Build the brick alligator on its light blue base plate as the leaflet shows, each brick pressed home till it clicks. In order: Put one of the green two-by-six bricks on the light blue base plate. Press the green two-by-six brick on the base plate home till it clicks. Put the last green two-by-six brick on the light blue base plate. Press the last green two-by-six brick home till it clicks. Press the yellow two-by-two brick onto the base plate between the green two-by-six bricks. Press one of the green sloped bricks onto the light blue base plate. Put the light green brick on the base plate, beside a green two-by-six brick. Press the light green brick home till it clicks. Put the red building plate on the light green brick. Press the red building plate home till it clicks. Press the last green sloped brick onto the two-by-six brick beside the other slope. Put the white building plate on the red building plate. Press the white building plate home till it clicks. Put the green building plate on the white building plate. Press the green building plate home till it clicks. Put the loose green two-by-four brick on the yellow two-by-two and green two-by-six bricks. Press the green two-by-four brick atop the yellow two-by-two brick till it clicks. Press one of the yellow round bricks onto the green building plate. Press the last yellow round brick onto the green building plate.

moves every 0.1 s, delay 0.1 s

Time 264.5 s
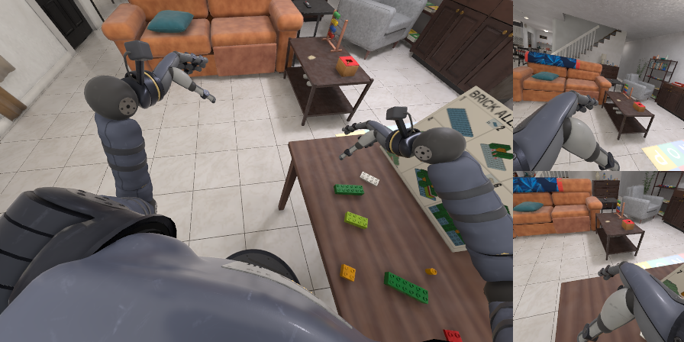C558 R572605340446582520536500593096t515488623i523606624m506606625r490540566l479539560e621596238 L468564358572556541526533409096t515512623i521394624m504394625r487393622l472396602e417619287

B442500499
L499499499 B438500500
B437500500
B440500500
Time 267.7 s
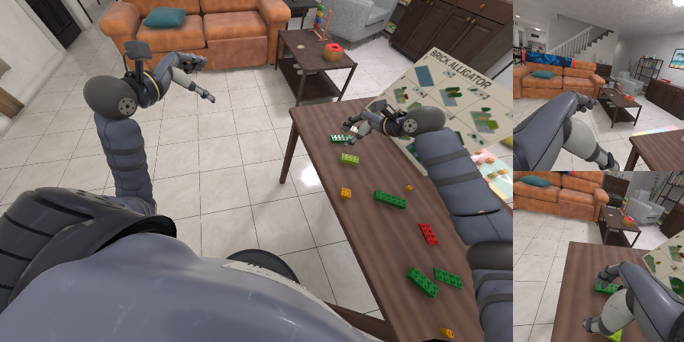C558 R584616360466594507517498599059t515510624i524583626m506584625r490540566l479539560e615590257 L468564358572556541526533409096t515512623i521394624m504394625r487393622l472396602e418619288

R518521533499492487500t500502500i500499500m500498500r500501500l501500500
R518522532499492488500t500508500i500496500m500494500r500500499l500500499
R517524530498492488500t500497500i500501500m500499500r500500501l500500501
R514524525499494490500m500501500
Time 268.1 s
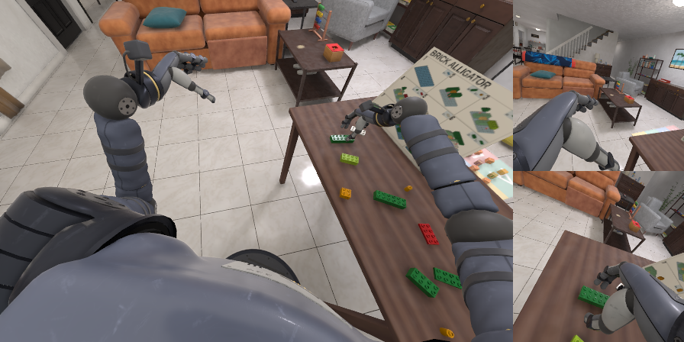C558 R591624372481598502505499600050t515515624i524580626m506581625r490540565l479539559e609587266 L468564358572556541526533409096t515512623i521394624m504394625r487393622l472396602e418619288

R511522520500495492500
R507518512500497495500
R503513506500499497500l500500499
R501507502
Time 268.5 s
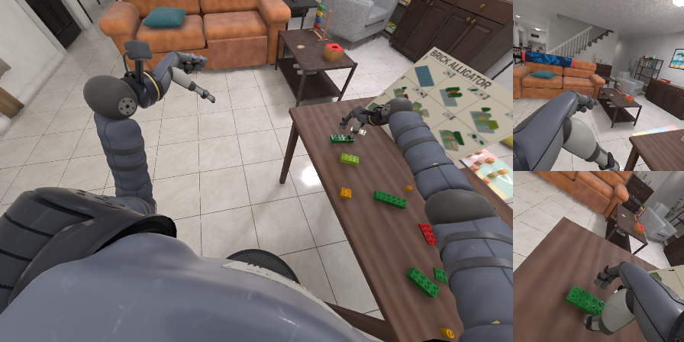C558 R596633379490600499499500600055t515511624i524582626m506582625r490540566l478539560e601584276 L468564358572556541526533409096t515512623i521394624m504394625r487393622l472396602e418619288

R500502500
hold
hold
R500505499t500505500i500496500m500496500
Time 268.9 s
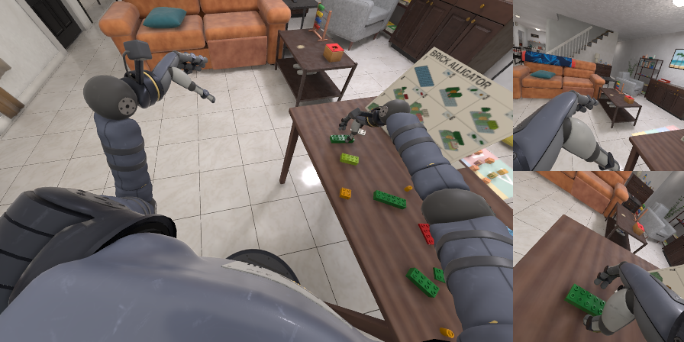C558 R596634380491600500499500600056t515511624i524582626m506582625r490540566l478539559e600584276 L468564358572556541526533409096t515512623i521394624m504394625r487393622l472396602e418619288

R500510498i500495500m500495500
R500512499t500505500i500495500m500495500
R500510500t500504500i500494500m500495500
R500506500t500504500i500494500m500495500
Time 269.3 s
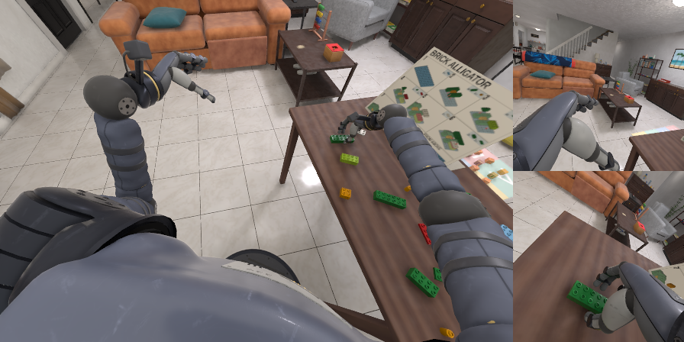C558 R596638379491600500499500600046t515516624i524577626m506577625r490540566l478539559e599585276 L468564358572556541526533409096t515512623i521394624m504394625r487393622l472396602e418619288

Rt500504500i500494500m500495500
Rt500504500i500494500m500495500
R500500500t500504500i500494500m500495500
Rt500504500i500494500m500495500
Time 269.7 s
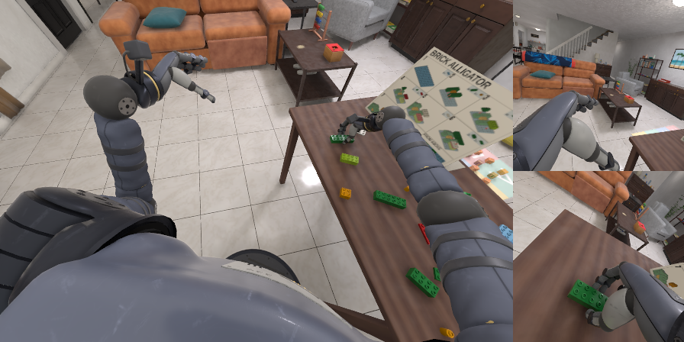C558 R596639379491600500499500600034t515521624i524569626m506571625r490540566l478539559e599586276 L468564358572556541526533409096t515512623i521394624m504394625r487393622l472396602e418619288

Rt500504500i500494500m500495500
Rt499500500i500499500m500495500
Rm500495500
Rt500508499i499494499m500497499r500500499
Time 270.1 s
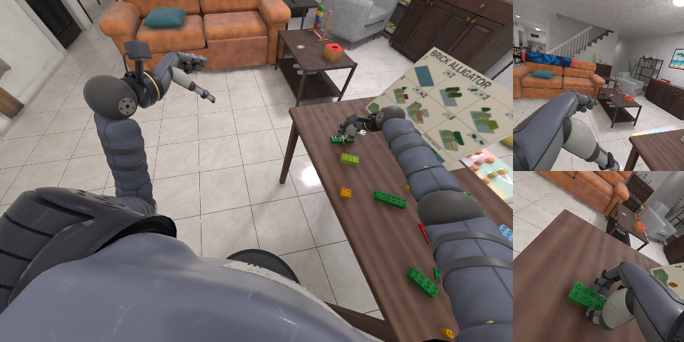C558 R596639379491600500499500600029t515521625i524566626m506566626r490540566l478539559e599586276 L468564358572556541526533409096t515512623i521394624m504394625r487393622l472396602e418619288

Rt502522495i498488497m500493497r500500497l501500498
Rt503533489i498484494m500488494
Rt504534487i498483493m499486493r500500497l501501497
R500499500t504534487i497481493m499485493r500500497
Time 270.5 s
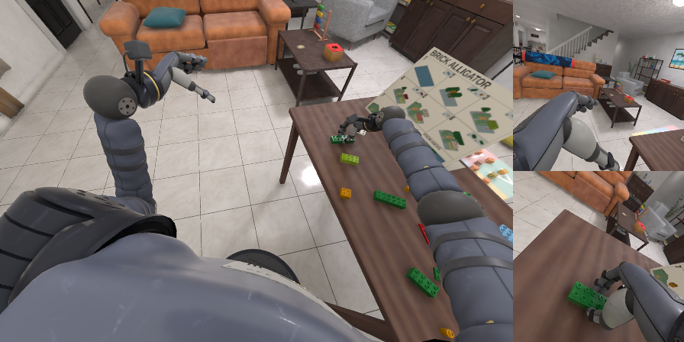C558 R596640379491600500499500600026t515524624i524564626m507565625r490540564l479539557e599586276 L468564358572556541526533409096t515512623i521394624m504394625r487393622l472396602e418619288

R500494499t504533488m499484493r500500497l501500498
R502489497500502500500r500500497l500500498
R505486494500504500500r500500497l500500498
R508485491500506500500
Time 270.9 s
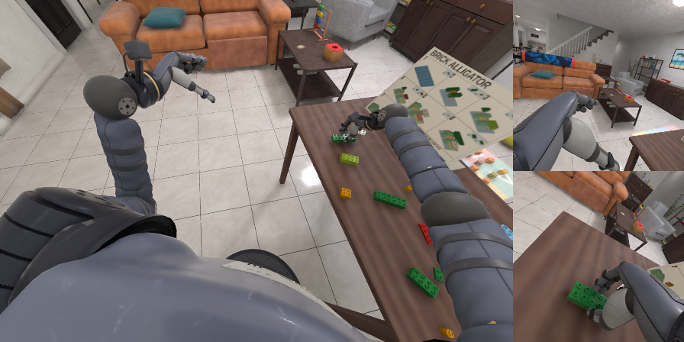C558 R597636378491600500502500600025t515524624i523564626m506565625r490540560l479540554e601586274 L468564358572556541526533409096t515512623i521394624m504394625r487393622l472396602e418619288

R511485488500509500500r500501497l500501498
R515486485500512500500e520499483
R518487481500514501500e522499480
R521488477500516501500r499501499l500501498
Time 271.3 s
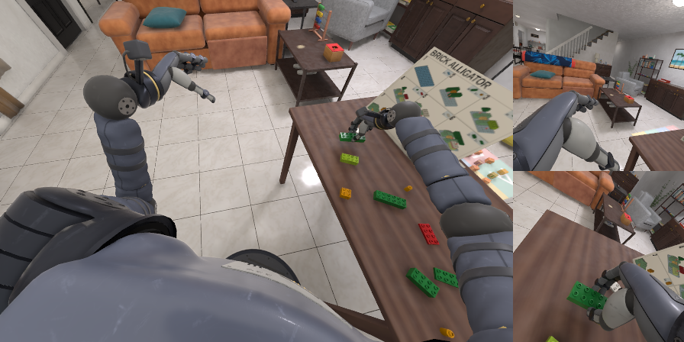C558 R602630373492600502516500599025t515524624i523564626m506565625r490541557l479541552e607586269 L468564358572556541526533409096t515512623i521394624m504394625r487393622l472396602e418619288

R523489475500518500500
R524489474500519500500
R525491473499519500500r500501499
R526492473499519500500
